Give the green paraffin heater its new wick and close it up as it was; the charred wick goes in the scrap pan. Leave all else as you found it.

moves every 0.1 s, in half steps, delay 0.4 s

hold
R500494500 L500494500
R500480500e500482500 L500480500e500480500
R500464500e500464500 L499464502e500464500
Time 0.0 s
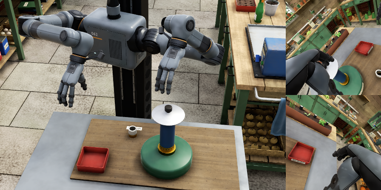C538 R429728540500600501456501410096t517487622i529606624m506607625r482607621e368687616 L520702531500600500544500590096t517513622i529394623m506393625r482393621e575716602

R499458502e500456500 L499458502e500458500
R499464502e498460499 L499462502e500462500
R500474500e501472498 L500474500e502474501
R500490500
hold
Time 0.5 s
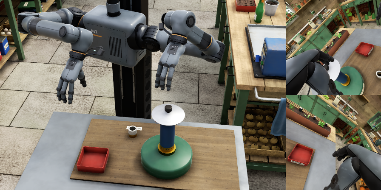C538 R429722539500600501456501410096t517487622i529606624m506607625r482607621e368683616 L520697531500600500544500590096t517513622i529394623m506393625r482393621e575712601

hold
hold
hold
R496488476500496500500t500504501i500496501m500496500r500496500
R494474449500490500500t500509502i499491501m500490500r501490500
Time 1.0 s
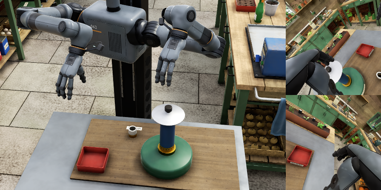C538 R429718540500600501456501410096t517487622i529606624m506607625r482607621e368677616 L520693531500600500544500590096t517513622i529394623m506393625r482393621e575707602

R491464424500486500500t500510501i499489501m500488500r501488500
R490458411498482499500t500512501i499488500m500488500r501489500
R488454405497480501500t500512500i499488500m500488500r501488500
R488454410497482501500t500511500i499489500m500488500r501488500
R490462425497486501500t500502500i500499500m500499500r501494500
R493472446497490501500t500513500i499493500m500496500r500495500
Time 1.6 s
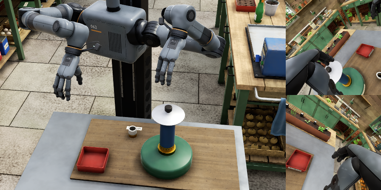C538 R428713530500600501462501408086t517495624i528597625m506598625r483598621e372677613 L520693531500600499544500590096t517513622i529394623m506393625r482393621e575707602

R496484472497494501500t500503500i500497500m500496500
R499494490m500495500
Rt500504500i500496500
Rt500500499i500500499
Ri500501500 B500500501
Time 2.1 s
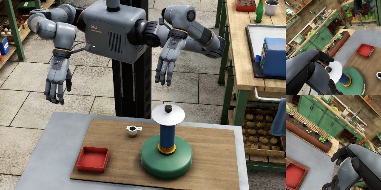C538 R425703509500600501476501403062t517508624i527585625m506587625r484584621e386676607 L520693531500600500544500590096t517513622i529394623m506393625r482393621e575707602

Rt500498500 B501500507
B502500519
L502500501 B504500535
R504500500 L504500500 B505500548
R507500500 B507500559
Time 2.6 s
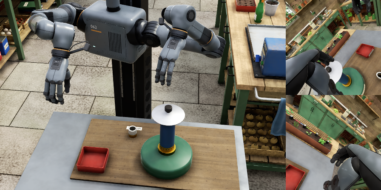C538 R425702508500600500477500403052t517513623i527581624m506582625r484582621e388676607 L520693531500600500544500590096t517513622i529394623m506393625r482393621e575707602

L504500500 B508500566
B509501572
R500500500 B509501575
R502498501500498500500 L501498503 B509501576
R502498501 B508501574
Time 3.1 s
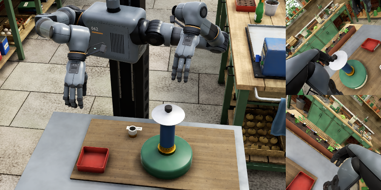C538 R446703502500600500490500401054t517512624i527582625m506582625r484582621e396676595 L537693538500600500531500595096t517513622i529394623m506393625r482393621e582707615

B508501569
L497500501 B507501562
B506501551
R496500500 B505500539
B503500526
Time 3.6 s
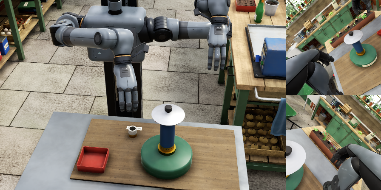C538 R491702498500600500518500402054t517512624i527582625m506582625r484582621e417676574 L569693558500600500505500600096t517513622i529394623m506393625r482393621e591707644

R494500499501502498500 L497498498 B501500513
R494500499 L495498497
hold
hold
hold
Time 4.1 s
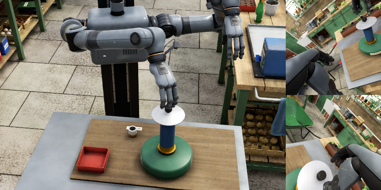C538 R520702503500600500535500406054t517512624i527582625m506582625r484582621e433676565 L586693575500600500487500599096t517513622i529394623m506393625r482393621e592707664

hold
hold
hold
R500518504t500501500i500499500m500499500r500499500
R502536508t500507500i499493500m500493500r501493500
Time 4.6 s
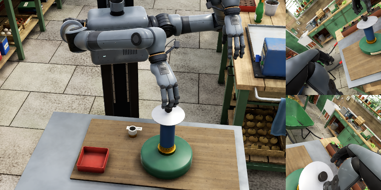C538 R520703503500600500535500406054t517512624i527582625m506582625r484582621e433676564 L585693575501600500486500599096t517513622i529394623m506393625r482393621e592706664

R501546506t500512500i499488500m500488500r501488500
R502546501t500512500i499488500m500488500r501488500
R500534500t500511500i499487500m500488500r501488500
R500516500t500510500i499487500m500488500r501487500
Rt500510500i499494500m500489500r501494500
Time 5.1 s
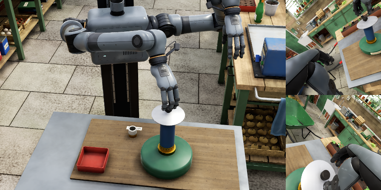C538 R520706504500600500535500406051t517513624i527581625m506581625r484580621e432678563 L585693575501600500486500599096t517513622i529394623m506393625r482393621e592707664

R499502502t500498499i500499499m500494499r501494500
Rt501506498i500494498m500499499r500496500
Rt501514496i499490497m500497498
Rt502520494i499488497m500496498
Rt502517495i499489497m500496498e500500500 Le502510489
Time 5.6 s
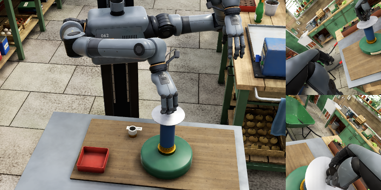C538 R521713504500600500535500406021t517526625i525564626m506563626r486561621e431681562 L586693575500600500486500599096t517513622i529394623m506393625r482393621e592706664

Rt502517495 Le503520476
Rt502517495i499488496m500495497 Le504524472
Le503522473
R498498499 L498500499t500499500i500501500m500502500r500502500e503524473
R500480500 L486504484500510500500t500496501i500504501m500505500r500505500e503514473
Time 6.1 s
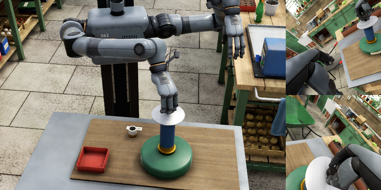C538 R521714504500600500535500406019t517528623i525564625m506563625r486558621e431681562 L585693575500600500486500599096t517513622i529394623m506393625r482393621e592707664

R497458501 L469512466500524500500i500504501
R478456512 L452516449500538500500t500494501i499505501m500505500r500505500
R454468525500502500500 L439520436500548500500t500494502m500500501r500504500
R427492537500504500500 L431524429500552500500t500490502i500505501m500501500
R411514544500504500500 L428524427499552502500t500499500i500499500r500501500e501454468
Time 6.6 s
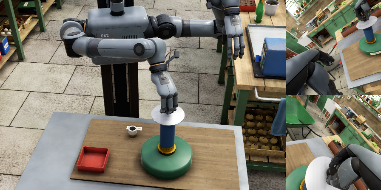C538 R521712504500600500535500406019t516528623i525564625m506563624r486558621e431680562 L584693574500600500489500599096t517511622i529396624m506395625r482395621e593713656

R413528545500504500500 L435524431499548502500t500496501i500502501m500502500e499450464
R425530540 L444520442499542502500t500493501i500504501m500503500e496444469
R434532537502502501500 L453520447497538501500t500490501i500506501m500503500e494450468
R438534535 L456518449496536502500e495474452
R440536531502504501500 L456516449498536503500t500509498i500496499m500499500e497514430
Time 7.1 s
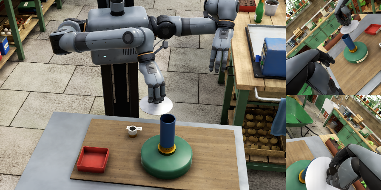C538 R507707511501600500533499406019t516528623i525564625m506563624r486558621e414677561 L569699557501600501531499595085t517501625i528402625m506399625r483401621e594703650

R440538531 L451518446499538502500m500499500
R433550536502504501500 L444522439498542499500
R425560540 L436524432498548499500
R422570541502502501500 L431526426499552502500
R425576538502502501500 L429526425499554502500
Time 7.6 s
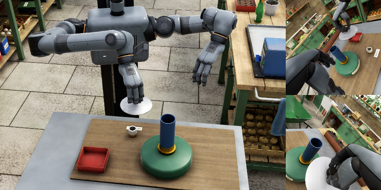C538 R489716521501600499530499405019t516528623i525564625m506563624r486558621e394681563 L556704543500600500562500578075t517495625i528406626m506402625r483401621e593695637

R434582534502504501500 L432528427498552499500
R442588532 L434530428498552499500
R452594527499502502500 L435532426497552501500
R461600521 L437532430497548501500
R473592514t504517495i499488496 L450530445498538499500
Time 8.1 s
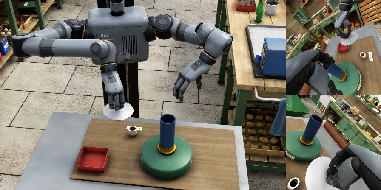C538 R470733531501600500528500404019t516528623i525564625m506563624r486558621e374686570 L539711524500600501590500543088t517505624i528401625m506401625r483401621e582706606

R486580508 L465526462498526499500
R495558504 L486514482498514499500
R501538503 L498504496
R502518501
hold
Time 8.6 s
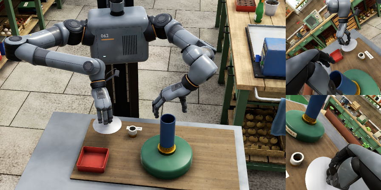C538 R458758538500600500526500403019t516528623i525564625m506563624r486558621e364694577 L523719506500600500600500499088t517505624i528401625m506401625r483401621e559704583

hold
R500502500
Rt502513496i499490497m500496499 L501504498t500497500i500501500m500502500r500503500
R502500501t501504499i500497499m500499500 L504516498t500491500i499507500m500508500r501508500
Rt500499500i500501500m500501500r500501500 L505530496t500488500i499510500m500512500r501512500
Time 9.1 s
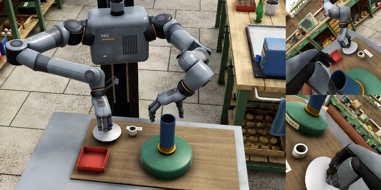C538 R457767538500600499526499403019t517528623i525564625m506563624r486558621e364698576 L521721504500600500600500493088t517505624i528401625m506401625r483401621e555703580

Rt500499500i500501500m500501500r500502500 L504540498t500488500i499510500m500512500r501512500
R500500500t500498500i500502500m500502500r500503500 L503540499t500489500i499509500m500512500r501512500
Rt500498500i500502500m500503500r500503500 L503528499t500488500i499509500m500512500r501512500
Rt500495500i501507500m500506500r499507500 L500514500t500490500i499509500m500511500r501510500
Rt500490500i501511500m500512500r499515500 L499506502t500503500i499510500m500500499r500505500
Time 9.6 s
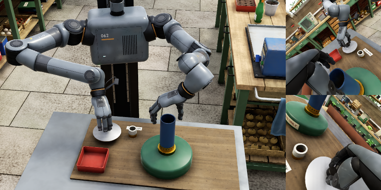C538 R457767538500600499526499403021t517527623i525565625m506564624r486558621e364698576 L521724503500600500600500493073t517497624i528408625m506408625r483408621e555704580

Rt500488500i501513500m500513500r498519500 Lt500490499i500503499m500503499r500499500
Rt500491500m500510500 Lt501475496i500508499m500506498
Lt503463491i499513497m500510498
Rt500499500 Lt503466492i499515498
R500486500 L498502499500492500500t503465492i499519497m500514498r500503500
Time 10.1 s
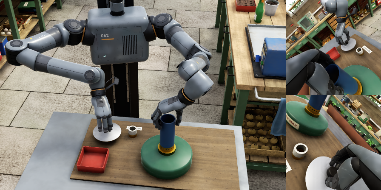C538 R457767538500600500526500403034t517521623i526572625m506571624r486566621e364698576 L521730503500600499600500493054t517489624i527419625m506419625r485425621e556708581

R500466500 L497502501502476501500e525508516
R502444497 L497502501500446500500m500515497
R504430490 L498502499500414500500t506465491
R505420484 L497502498500394500500
R508418479 L497502498502388501500t507466492i499518497
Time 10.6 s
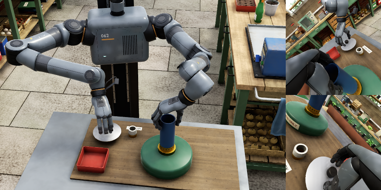C538 R457766538500600500526500403052t517512623i527581625m506581624r484581621e364698576 L522731503500600500600500495051t517486623i527419625m506418624r485423621e557708581

R510428480 L498502499501386503500
R508446484 L497504501500386500500
R504470490 L497504501500388500500
R500488496 L498504499500388500500
L498504499500388500500
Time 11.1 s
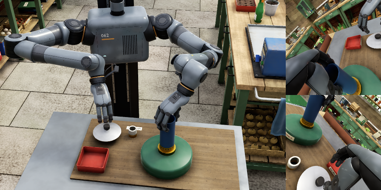C538 R458748536500600499526499403052t517513623i527581625m506581624r484581621e364690577 L522730503501600500575499566051t515486623i527419625m506419625r485425621e572714594

L498504499501388498500
L499504497503386499500e438490445
L499506497503386499500t506466491e433470444
L498506499501388498500e436434448
R501500498e500500500 L498508499504392498500e435390457
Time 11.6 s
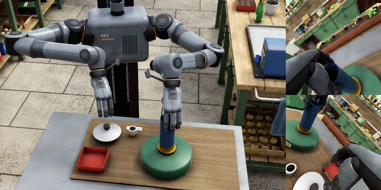C538 R460740533500600500526500403052t517513623i527581625m506581624r484581621e365688577 L522730503500600500482500598051t516486624i527419625m506419624r485425621e572714594

Re500496500 L501508498504402498500e432376469
L503508499501416498500e433398479
L506506499501440498500e445438487
L506506499502472501500
hold
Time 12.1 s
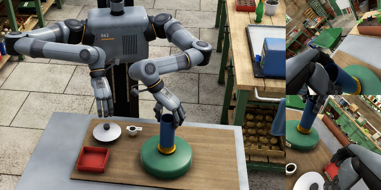C538 R460740534500600499526500403052t517513623i527581625m506581624r484581621e365688577 L521730503500600500407500536051t516486623i527419625m506419624r485425621e555700580

Lt506467492
hold
hold
hold
R502502497
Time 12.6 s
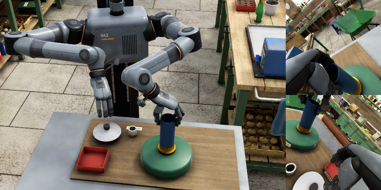C538 R459740533500600500526500403052t517513623i527581625m506581624r484581621e365688577 L521729503500600500400500494051t517486623i527419625m506419624r485425621e545685578

hold
hold
hold
L504508498t502483498i499509499m500507499
L504510498t499500500i500501500m500501500e497492501
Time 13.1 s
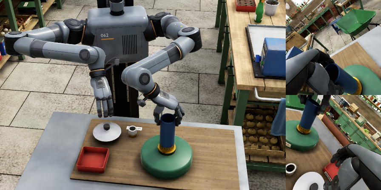C538 R459740533500600499526500403052t517513623i527581625m506581624r484581621e365688577 L521729503500600500400500494051t518486623i527419625m506419624r485425621e545685578

Lt500501500i500499500m500499500r500499500
Lt500501500i500498500m500498500r500498500
Lt501500500i500497500m500497500r500497500
L502500501500504500500t501501500i500497500m500497500r500496500
L501498503500526500500t500508499i501492500m500492500r499488500e517472515
L501498503500554500500t499511499i501491500m500491500r499486500e536454529
L501498503500578500500t499508500i501494500m500494500
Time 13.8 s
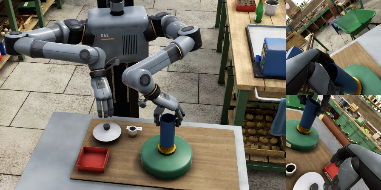C538 R460740533500600500526500403052t517513623i527581625m506581624r484581621e365688576 L521731503500600500400500493056t518490623i527418625m506418624r485424621e545684578

R502500501 L501500503499594502500t499502500i500499500m500498500
L501502503501600503500r500499500
L500500500501602503500
L500498500499602502500
L499496502498602503500
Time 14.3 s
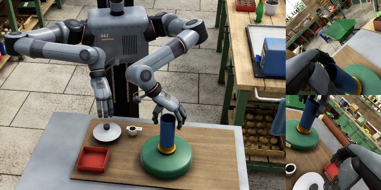C538 R460740533500600500526500403052t517513623i527581625m506581624r484581621e365688576 L521730503500600500404500529074t517499623i528408625m506409624r484410621e552678583

L499498502498602503500e551510551
L500498500499602502500
L501498498499598502500
L501498498498594503500
L502498497501592503500
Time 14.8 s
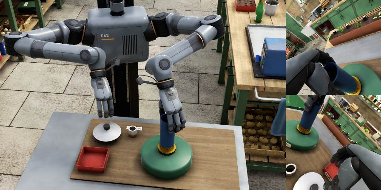C538 R460740533500600500526500403052t517513623i527581625m506581624r484581621e365688576 L521731503501600501467500594073t517498623i528409625m506409624r483409621e572680597

L500498496499592502500e490534475
L499498497499594502500t500499501
L501500498499598502500
L498498499502594501500
L498500499502584501500
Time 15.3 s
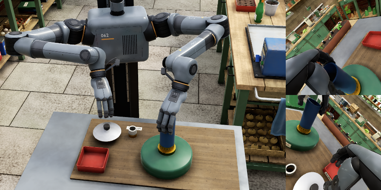C538 R460740533500600500526500403052t517513623i527581625m506581624r484581621e365688576 L522731503501600500554499584073t517498623i528409625m506409624r483409621e577684602

L497500501500558500500
L499500502500526500500
hold
hold
Lt500501500i500501500m500501500
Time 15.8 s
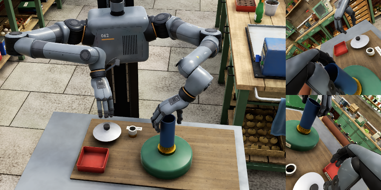C538 R460740533500600500526500403052t517513623i527581625m506581624r484581621e365688576 L521731503500600500599500515072t517497624i528409625m506409624r483409621e566693588

L501496498t500496500i499506500m500506500r501506500
L501494498t500490500i499512500m500512500r501511500
Li499512500m500512500r501512500
L502498501t500491500i499511500m500512500r501512500
Lt500501500i500501500m500501500r500505500
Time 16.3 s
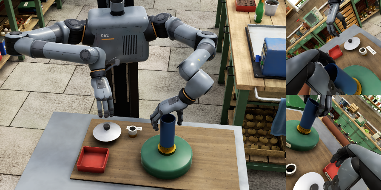C538 R460740533500600500526500403052t517513623i527581625m506581624r484581621e365688576 L521731503499600500600501504072t517497624i528409625m506409624r483409621e563693586

L503500499500496500500t500490499i500506499m500502499r500503500
L503500499501472498500t501476496i499513498m500505498
L502500501501442498500t502466493i499519497m500510498
L502498501500416500500m500510498e562476563
L502498501498402499500t503466492i498522496m500514498r500503500
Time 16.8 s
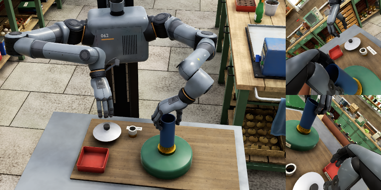C538 R460740533500600500526500403052t517513623i527581625m506581624r484581621e365688576 L521730503500600500600500504054t517490624i527420625m506420625r485424621e562693585

L501500503500398500500t504467492i498523496m500514497
L499500502500402500500
L499500502500406500500
L499500502501406498500
L499500502501404498500e486480489
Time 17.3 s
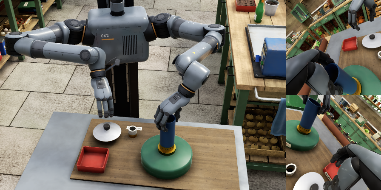C538 R460740533500600500526500403052t517513623i527581625m506581624r484581621e365688576 L522730503501600500582499557051t516487624i527419625m506419625r485425621e574689597

L499500502502396497500
L500500500502388497500
L502500501502382497500t505469493i498522496e437486439
L502498501502380497500
L503498499502380497500
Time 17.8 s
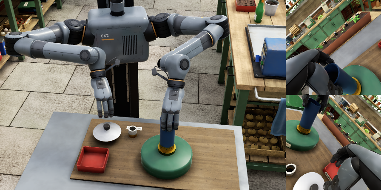C538 R460740533500600500526500403052t517513623i527581625m506581624r484581621e365688576 L522729503499600500507500600051t515487624i527420625m506419625r485427621e576682602

L503498499504382498500e403494437
L502498501503396499500i498520496m500512498e402476453
L502498501501414498500e409466469
L502496501501448498500
L502496501500480500500t504469493
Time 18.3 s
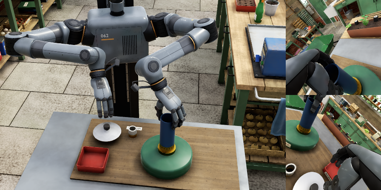C538 R460740533500600500526500403052t517513623i527581625m506581624r484581621e365688576 L521729503500600499416500554051t517488624i527420625m506420624r485427621e560680587

hold
L502498501500500500500i498519497
hold
L498498499
L500496500e494490501
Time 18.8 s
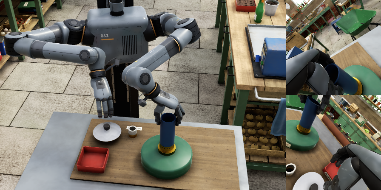C538 R460740533500600500526500403052t517513623i527581625m506581624r484581621e365688576 L521729503500600500400500493051t517488624i527421625m506420625r485427621e542676579

L500492500e493486503
Lt504470494e493488503
hold
hold
L500498500
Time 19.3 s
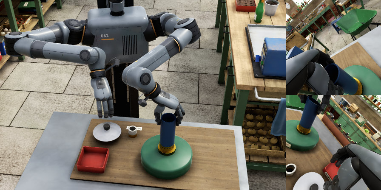C538 R460740533500600500526500403052t517513623i527581625m506581624r484581621e365688576 L522728503500600500400500493051t517488624i527420625m506420625r485427621e542675580

hold
L500488500
R502498501 L499476502e492484502
R517492492 L499460502e485466509
R539486482 L500444500e481460512
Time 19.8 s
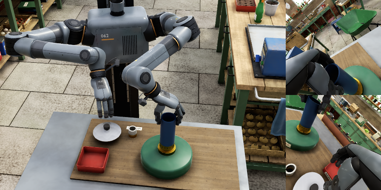C538 R460740533500600500526500403052t517513623i527581625m506581624r484581621e365688576 L521728503500600500400500493051t518488624i527420625m506420625r485427621e541674580

R566488470500498500500 L501432498e482468510
R585492461500496500500 L506430499e486476510
R596496456500494500500 L523446498500508500500
R597498454 L547470496500518500500
R599502456498496499500 L573498496500526500500t502470494
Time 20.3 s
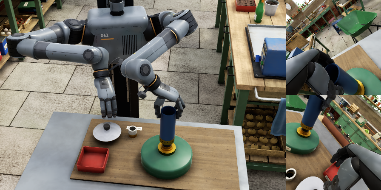C538 R465738530500600500526500403052t517513623i527581625m506581624r484581621e369688573 L521718503500600500400500493051t518488624i527420625m506420625r485427621e538668581

R599504456498494499500 L592520496500532500500
R597506454 L598536495500536500500e581504541
R597508454498496499500 L596542494498536499500e576510541
R594510455498496499500 L590548495498536499500e572518540
R590514457498496499500 L589552497499534502500e565522539
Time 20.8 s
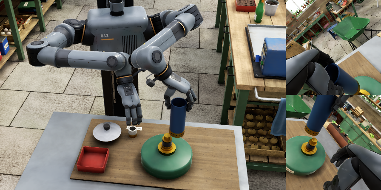C538 R491738518500600500530501405052t517513623i527581625m506581624r484581621e392690561 L533710502500600500400500508051t517488624i527420625m506420625r485427621e544664586

R573516466498496499500 L588558496499532502500e558524536
R554518475498496499500 L583564495499530502500e549528531
R528514485 L575570497498528499500e542532527
L563574497498526499500e536532522
L548574499500520500500e525530513
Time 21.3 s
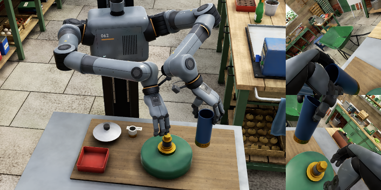C538 R516741507499600501534501406052t517513623i527581625m506581624r484581621e420693558 L558723500500600500408500540051t516488624i527420625m506420625r485427621e564668596

L532568499499512502500e514524504
L514554500
L504538500
L497518501498500499500
hold
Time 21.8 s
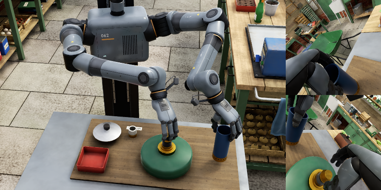C538 R521743504500600500535500406052t517513623i527581625m506581624r484581621e428695559 L576742499500600500420500560051t516488624i527420625m506420625r485427621e574676602

L499502502
hold
hold
hold
Lt505470494
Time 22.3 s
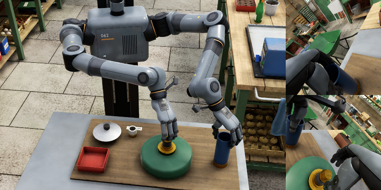C538 R521743504500600500535500406052t517513623i527581625m506581624r484581621e428695559 L577749499501600499421501561051t516488624i527421625m506420625r485427621e575679601

R500498500
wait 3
R500514500t500505500i500495500m500496500r500495500 Lt502481497i499512498m500507498
R499528502t500511500i499490500m500490500r501490500 L501500498t500497500i500502500m500501500
R499530502t500512500i499488500m500488500r501488500 Lt500501500i500499500m500499500r500499500
R500522500t500511500i499487500m500488500r501487500 Lt500501500i500498500m500498500r500498500
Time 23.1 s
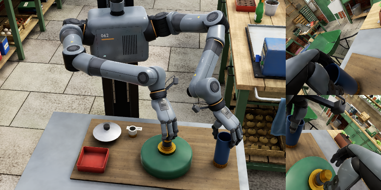C538 R521743504500600500535500406052t517513623i527581625m506581624r484581621e428695559 L577749499501600499420501561051t518488624i527420625m506420625r485427621e575679602

Rt500510500i499486500m500488500r501487500 Lt500501500i500498500m500498500r500497500
Rt500509500i499493499m500489500r501494499 Lt500501500i500497500m500497500r500497500
R500500500t500504500m500495500r501494499 Lt500506500i501493500m500493500r499490500
Rt501502499i500494498m500500499r501494500 Lt500509500i501490500m500490500r499486500
Rt501509497i499491498m500498498 Lt499506500i501493500m500493500r499486500
